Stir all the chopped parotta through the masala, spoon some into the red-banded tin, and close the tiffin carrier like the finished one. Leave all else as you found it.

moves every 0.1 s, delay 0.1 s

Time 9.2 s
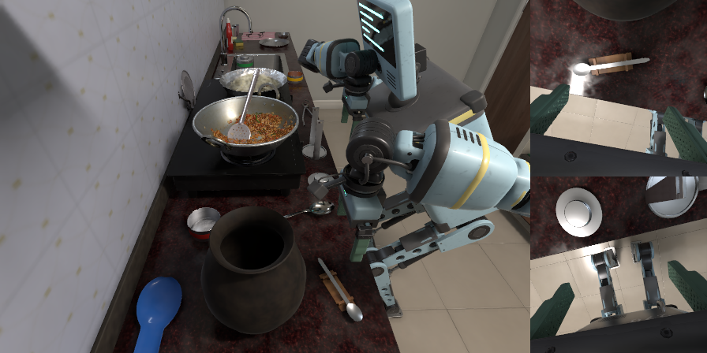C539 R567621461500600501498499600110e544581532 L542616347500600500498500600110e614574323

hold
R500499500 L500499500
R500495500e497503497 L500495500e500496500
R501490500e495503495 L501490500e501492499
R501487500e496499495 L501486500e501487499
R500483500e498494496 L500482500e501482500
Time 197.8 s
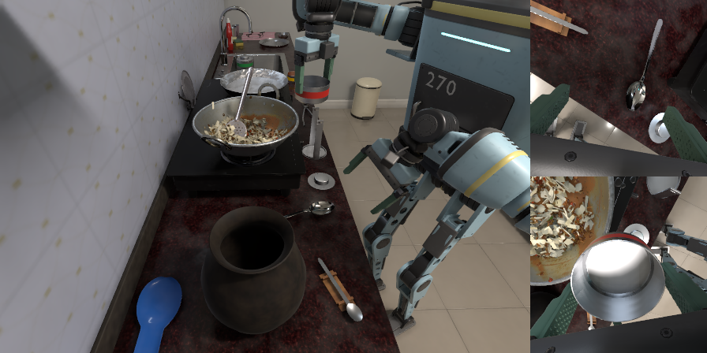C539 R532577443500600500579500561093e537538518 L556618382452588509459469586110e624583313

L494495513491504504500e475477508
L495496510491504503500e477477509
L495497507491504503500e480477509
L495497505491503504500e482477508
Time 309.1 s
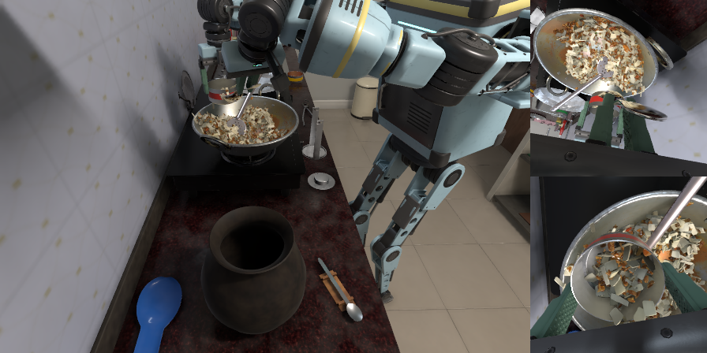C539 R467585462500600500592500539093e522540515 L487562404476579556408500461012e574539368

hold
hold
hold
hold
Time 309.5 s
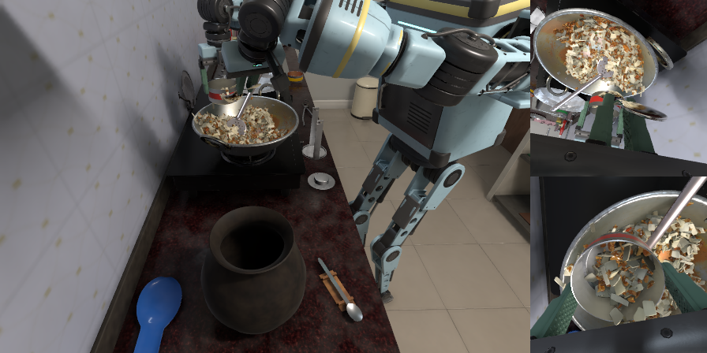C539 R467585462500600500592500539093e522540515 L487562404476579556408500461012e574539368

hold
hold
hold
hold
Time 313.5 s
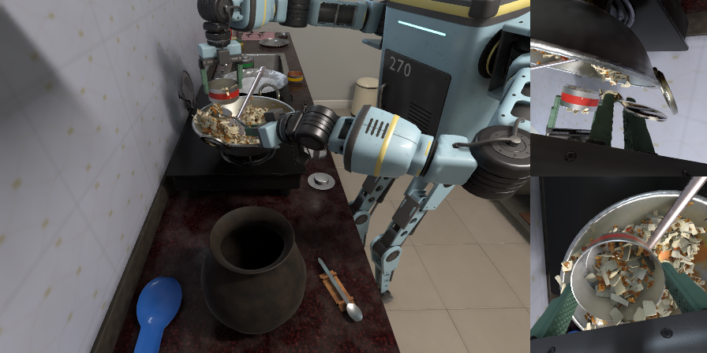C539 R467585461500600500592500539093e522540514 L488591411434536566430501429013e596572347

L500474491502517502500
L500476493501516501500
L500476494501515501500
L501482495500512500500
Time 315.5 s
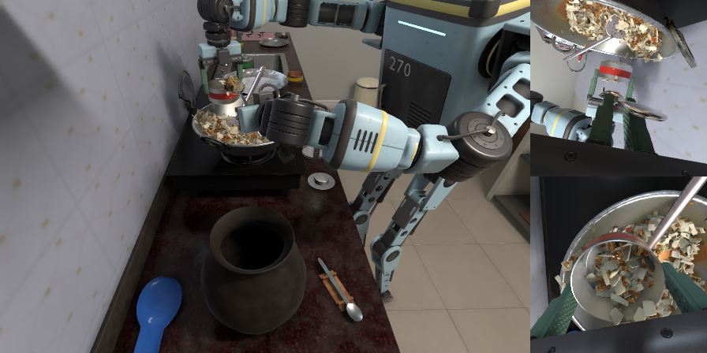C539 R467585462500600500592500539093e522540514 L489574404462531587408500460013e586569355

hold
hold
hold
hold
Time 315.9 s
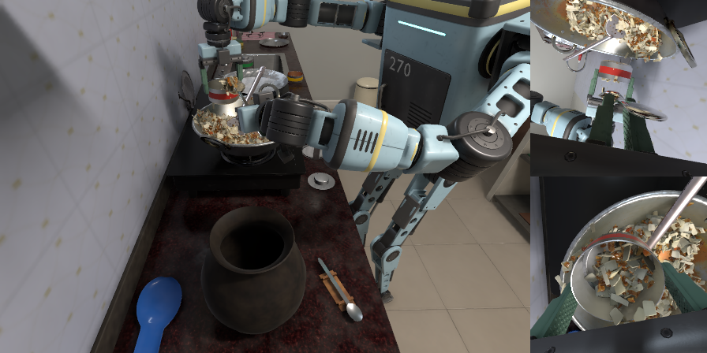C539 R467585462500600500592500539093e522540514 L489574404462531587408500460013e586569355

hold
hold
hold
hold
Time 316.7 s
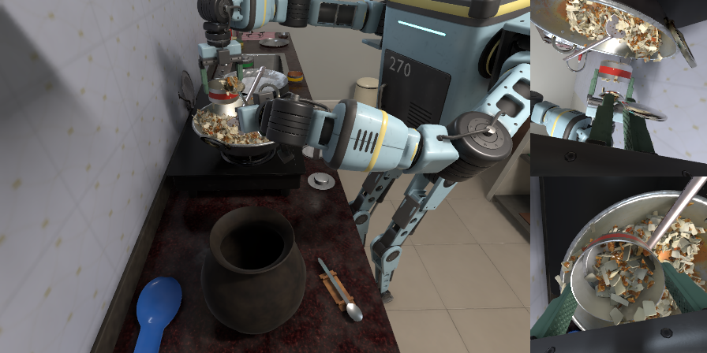C539 R467585462500600500592500539093e522540514 L489574404462531587408500460013e586569355

hold
hold
hold
hold
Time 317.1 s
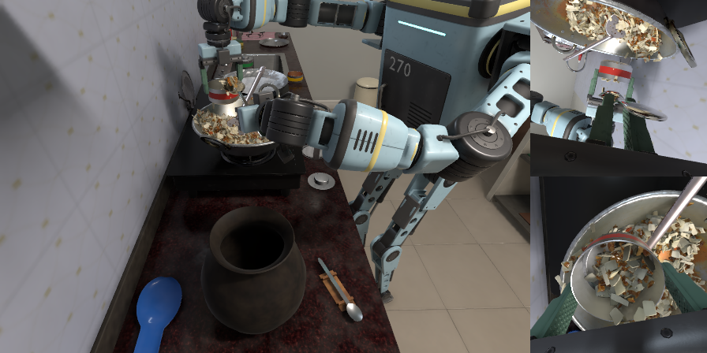C539 R467585461500600500592500539093e522540514 L489574404462531587408500460013e586569355

hold
hold
hold
hold
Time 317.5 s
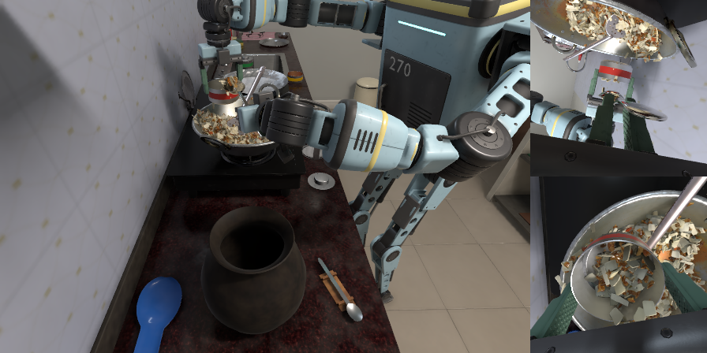C539 R467585461500600500592500539093e522540514 L489574404462531587408500460013e586569355

hold
hold
hold
hold
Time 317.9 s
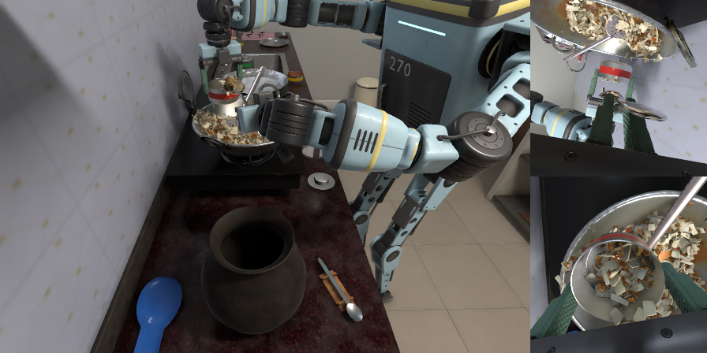C539 R467585461500600500592500539093e522540514 L489574404462531587408500460013e586569355

hold
hold
hold
hold
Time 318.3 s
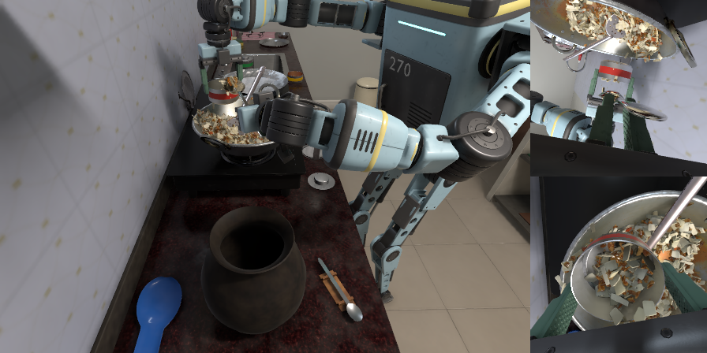C539 R467585461500600500592500539093e522540514 L489574404462531587408500460013e586569355

hold
hold
hold
L496499508
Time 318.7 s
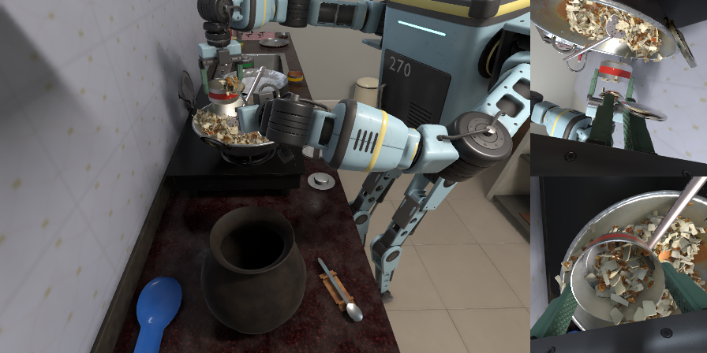C539 R467585462500600500592500539093e522540514 L489574404462531587408500460013e586569355

L491498515499500500500
L486497521498500499500
L484496525498500500500
L484496526497500501500
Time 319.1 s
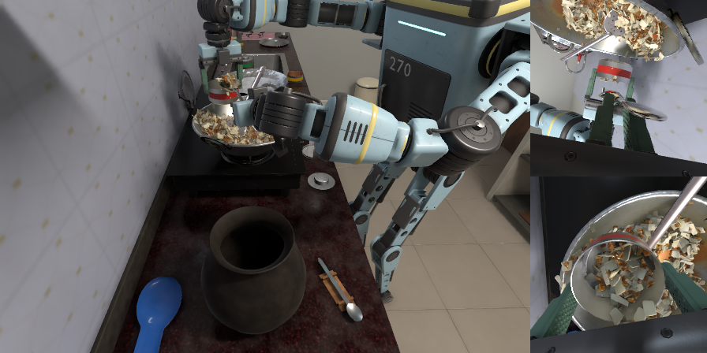C539 R467585461500600500592500539093e522540514 L485574410463532587408500460013e582567359

L485495523495500503500
L488494517493501507500
L492494510491501512500
L494494506489502515500
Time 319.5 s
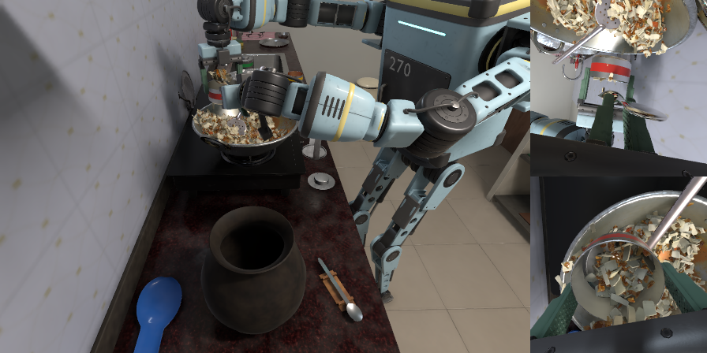C539 R467585462500600500592500539093e522540514 L479572420462537584408493462013e575563366

L494493506488502516500
L494492507488502516500
L495493506488502516500
L495492505488502517500
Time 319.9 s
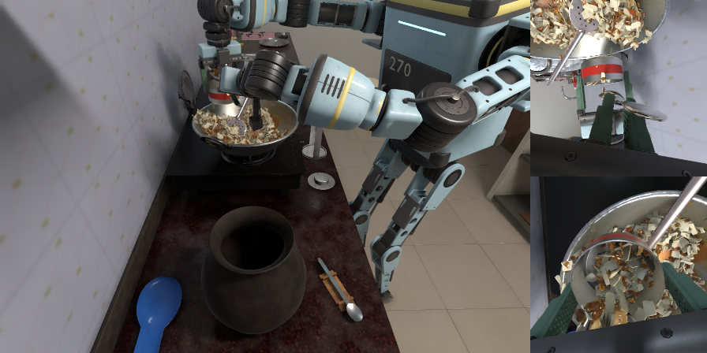C539 R467585461500600500592500539093e522540514 L476569423454543578412465468013e575560367

L495492504488502516500
L496493504488503516500
L496494503488505516500
L497494502488505516500
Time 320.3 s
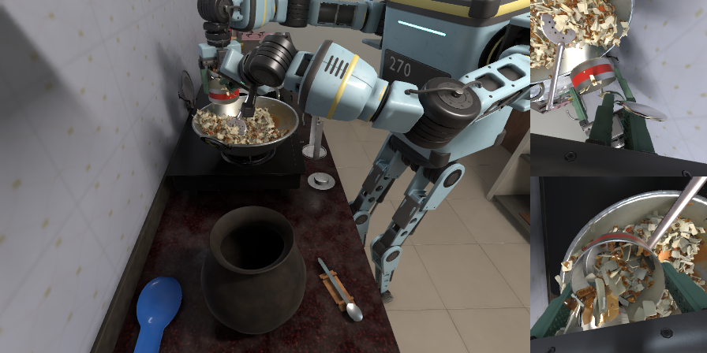C539 R467585461500600500592500539093e522540514 L474566425446545571423439481013e575558366

L497493502488505516500
L498493502488505516500
L498493502489505516500
L497494502489506516500
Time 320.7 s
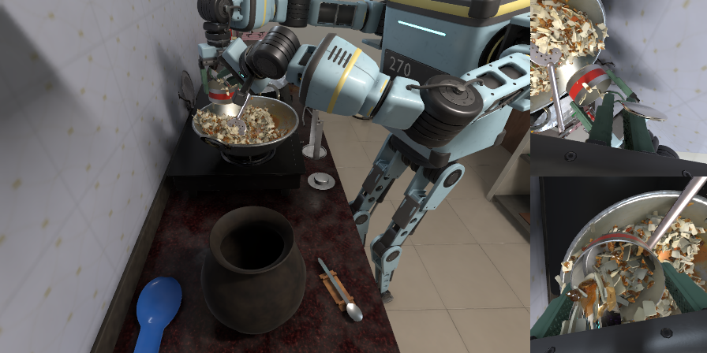C539 R467585461500600500592500539093e522540514 L472563426441545567439420500013e575557365

L497495502489506516500
L498496502490506516500
L499497501491507517500
L500497501492507518500
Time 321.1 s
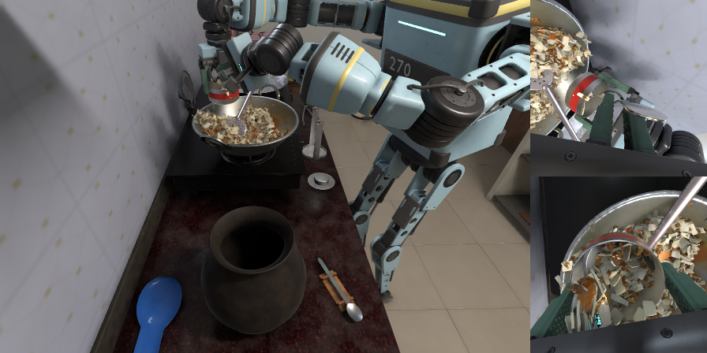C539 R467585462500600500592500539093e522540514 L471561427436542564461410520013e576558365

L500498501492507518500
L500498500492507517500
L500498501493508517500
L500498501493507516500
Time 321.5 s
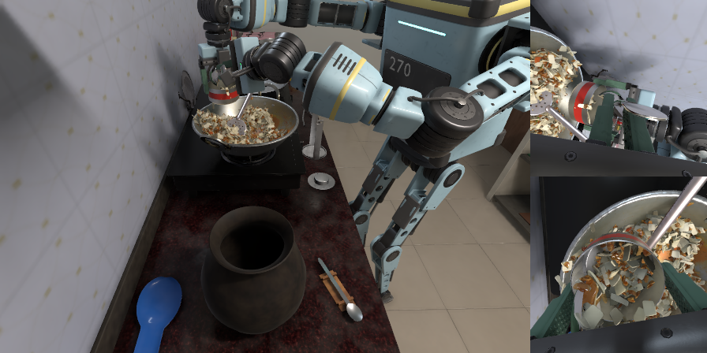C539 R467585461500600500592500539093e522540514 L471560427433533567489407535013e577562364

L500498501494506513500
L500498501496504510500
L501500501497502507500
L501500500
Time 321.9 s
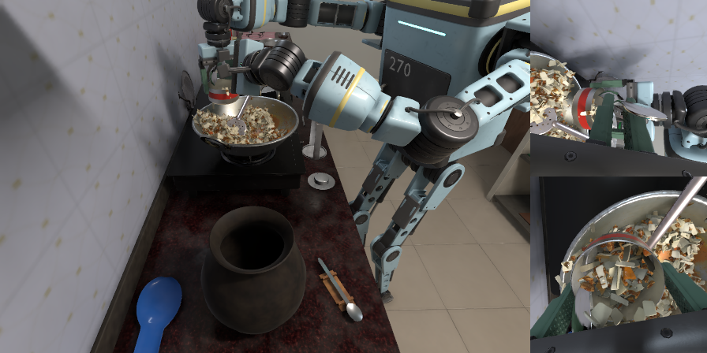C539 R467585461500600500592500539093e522540514 L471559427433526570511411544013e577566365

L500499499500501501500
L500499500
hold
hold
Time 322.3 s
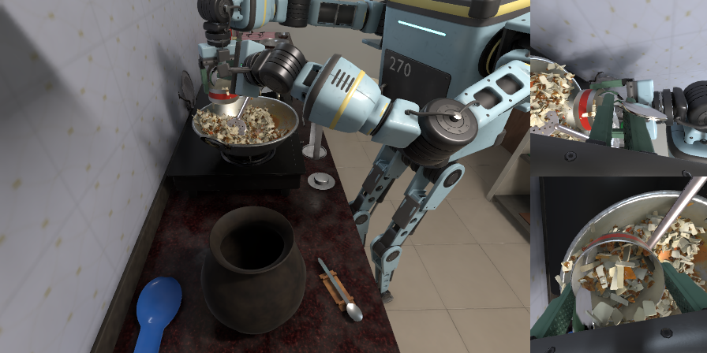C539 R467585461500600500592500539093e522540514 L471559427433525570515412545013e577567365

hold
hold
hold
hold
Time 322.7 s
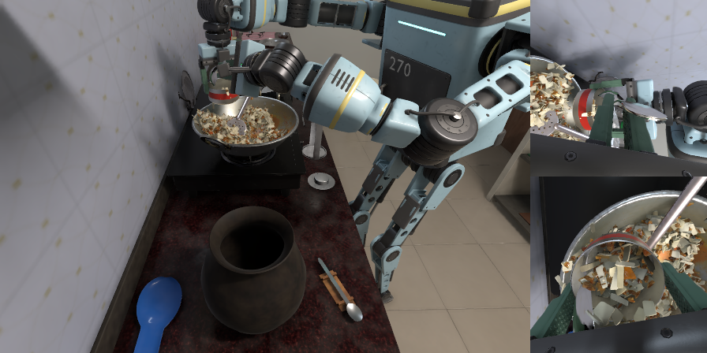C539 R467585462500600500592500539093e522540514 L471559427433525570514412545012e577567365

hold
hold
hold
hold
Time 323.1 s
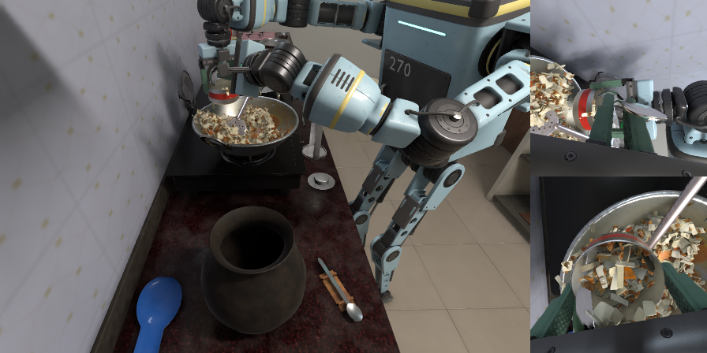C539 R467585462500600500592500539093e522540514 L471559427433525570514412545012e577567365

hold
L500500500
hold
hold
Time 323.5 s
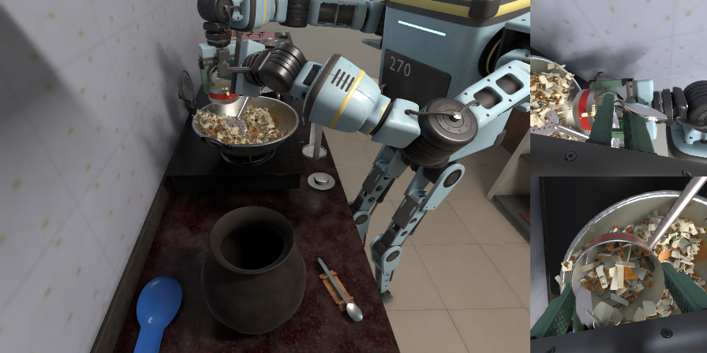C539 R467585461500600500592500539093e522540514 L471559427433525570514412545012e577567365

hold
hold
hold
hold
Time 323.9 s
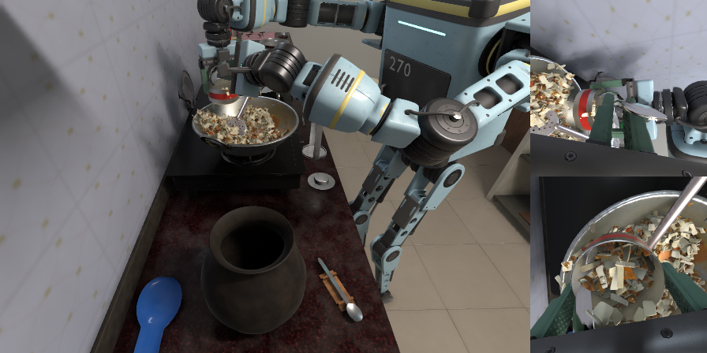C539 R467585461500600500592500539093e522540514 L471559427433525570514412545012e577567365

hold
hold
hold
hold
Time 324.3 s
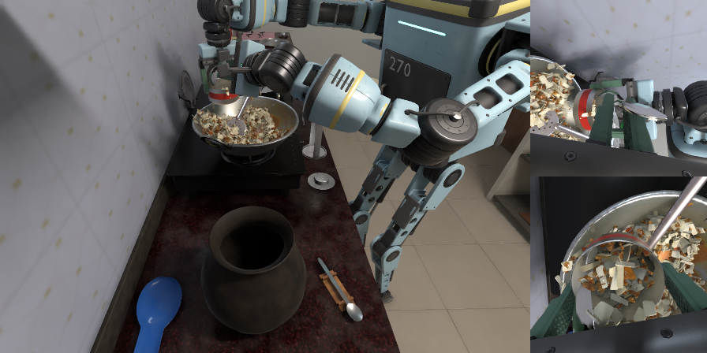C539 R467585461500600500592500539093e522540514 L471559427433525570514412545012e577567365

hold
hold
hold
hold
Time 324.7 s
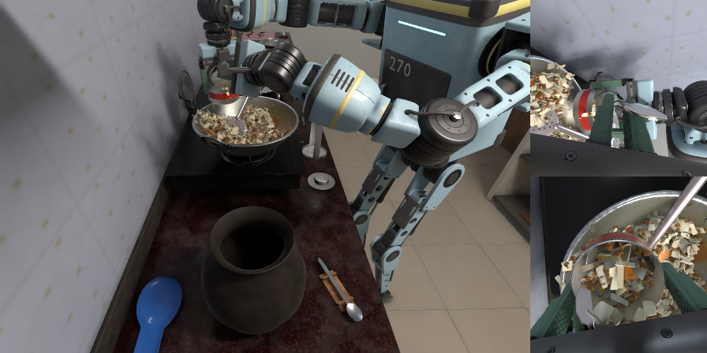C539 R467585462500600500592500539093e522540514 L471559427433525570514412545012e577567365

hold
hold
hold
hold
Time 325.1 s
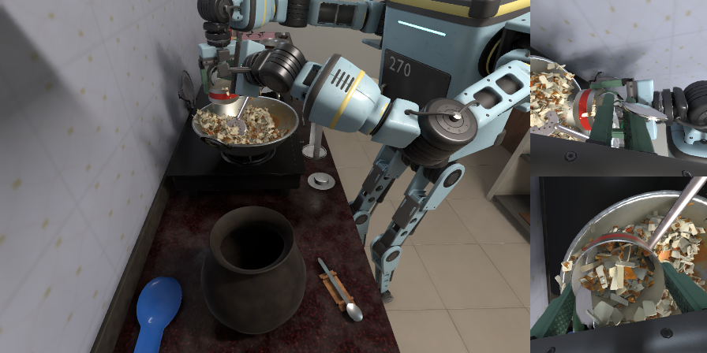C539 R467585462500600500592500539093e522540514 L471559427433525570514412545012e577567365

hold
hold
hold
L501499500501499497500
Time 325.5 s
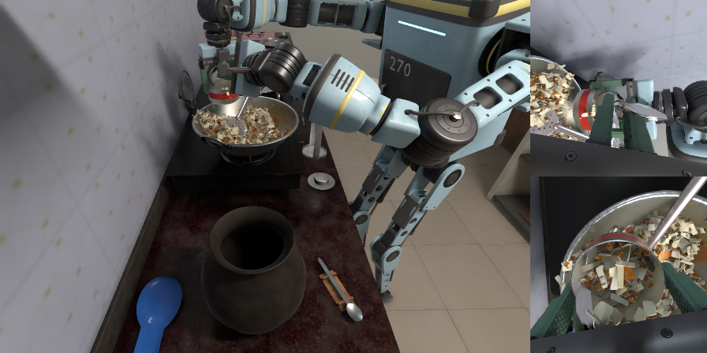C539 R467585462500600500592500539093e522540514 L471559427433525570514412545012e577567365

L501499499503497494500
L502498499504495490500
L503498499506494485500
L504497498508492481500
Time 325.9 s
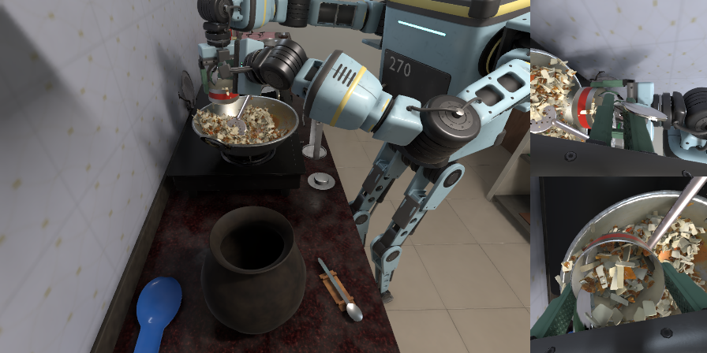C539 R467585461500600500592500539093e522540514 L471559427433528568504409542012e577565364

L505498497509490478500
L506497497510488476500
L507496498511487476500
L508496498511486476500
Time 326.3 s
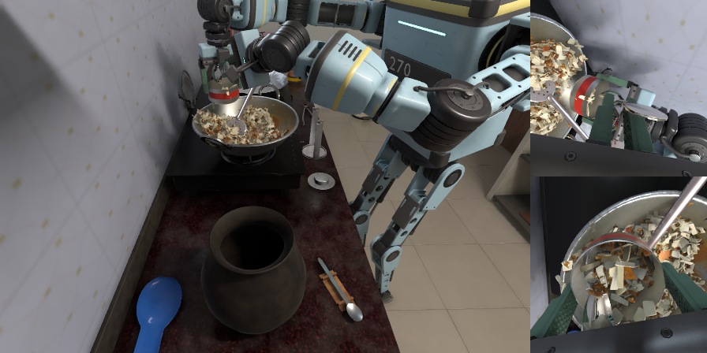C539 R467585461500600500592500539093e522540514 L473558426435542563469409528013e577556363

L509497499511485476500
L509497499511485477500e500480500
L510497500510485477500e499481501
L510497499510484476500
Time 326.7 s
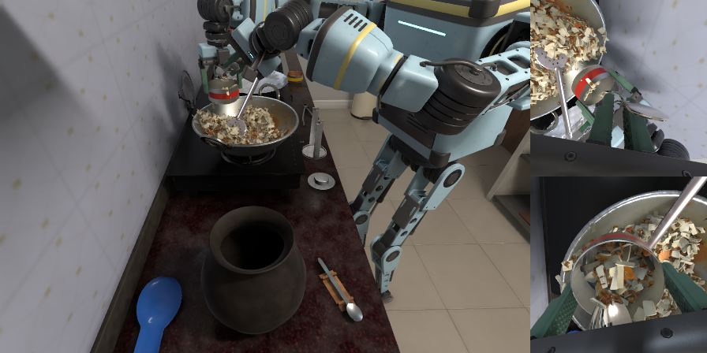C539 R467585462500600500592500539093e522540514 L477557426440556557434425504013e577548363

L510499500510484476500
L510498500509485477500
L511497500509485476500
L511498500509485477500
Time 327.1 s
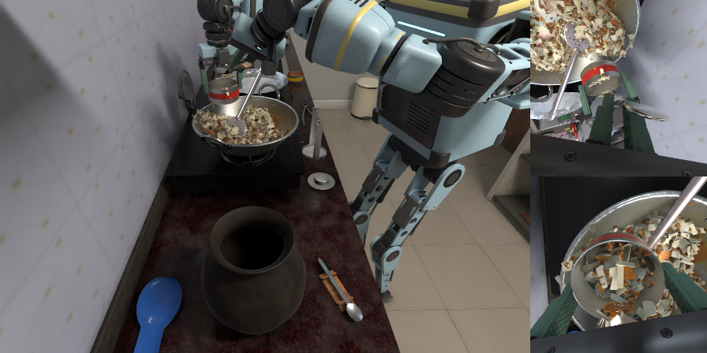C539 R467585462500600500592500539093e522540515 L482556426449568553414454477013e575541365

L510498501508486478500
L508498501507488481500
L507498501506491485500
L505499500504494490500
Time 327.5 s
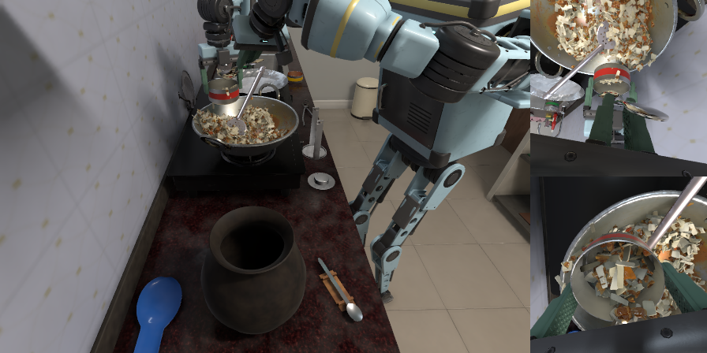C539 R467585461500600500592500539093e522540515 L486555426463576553412488455013e574537369

L503498500502496494500
L502499500501498497500
hold
L500500500
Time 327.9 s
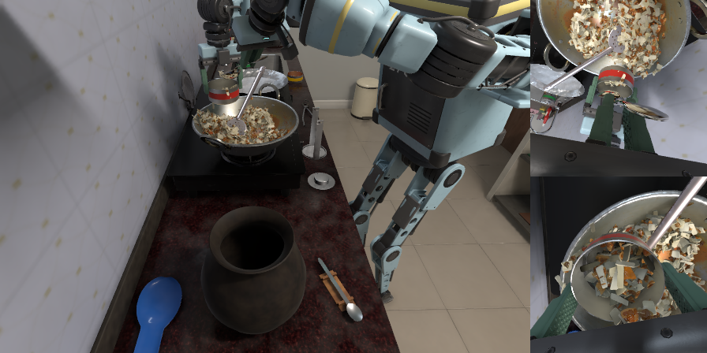C539 R467585461500600500592500539093e522540515 L488555426468578554414500449013e573536370

hold
hold
hold
hold
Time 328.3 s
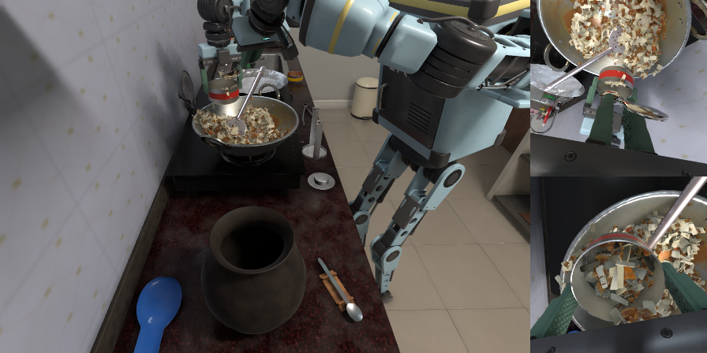C539 R467585461500600500592500539093e522540515 L488555426468578554414500449013e573536370

hold
hold
hold
hold
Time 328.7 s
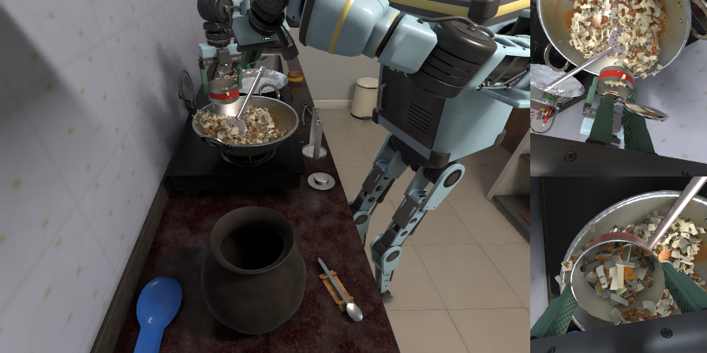C539 R467585462500600500592500539093e522540515 L488555426468578554414500449013e573536370

hold
hold
hold
hold
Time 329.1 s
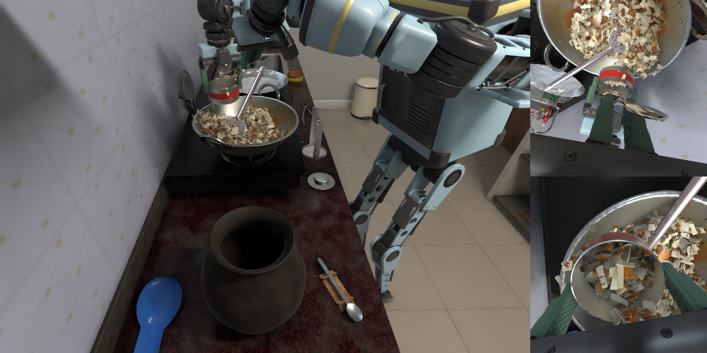C539 R467585462500600500592500539093e522540515 L488555426468578554414500449013e573536370

hold
hold
hold
hold
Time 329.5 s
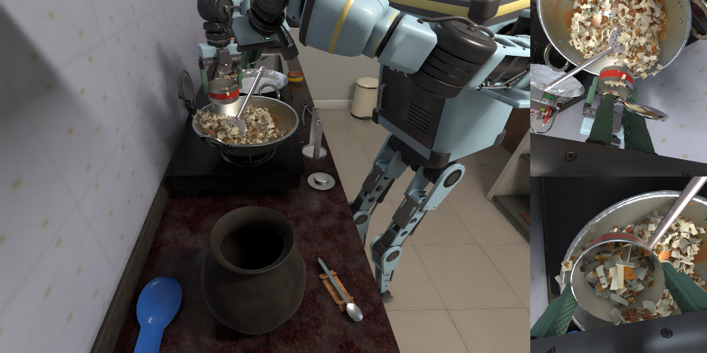C539 R467585462500600500592500539093e522540515 L488555426468578554414500449013e573536370

hold
hold
hold
hold
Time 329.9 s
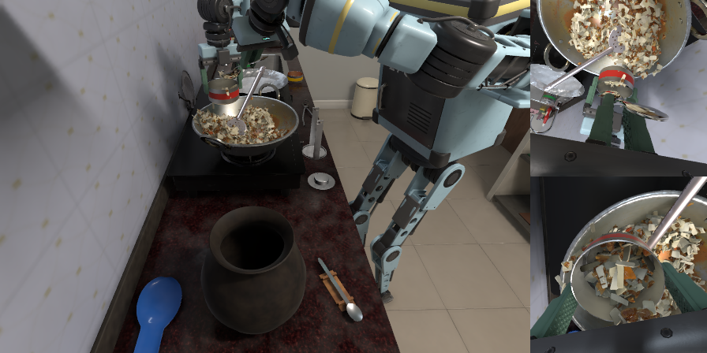C539 R467585462500600500592500539093e522540515 L488555426468578554414500449013e573536370

hold
L508499497500497499500
L518499494499494499500
L526498491498492499500
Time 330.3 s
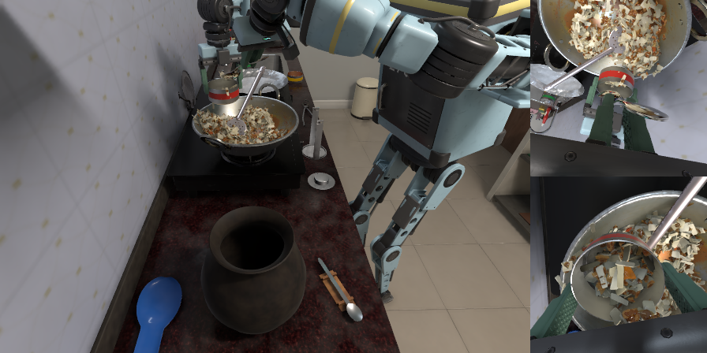C539 R467585462500600500592500539093e522540515 L489555426467578553415500447013e574536368

L528499491497491498500
L522505496497492497500
L512510502497494497500
L502508506498497498500
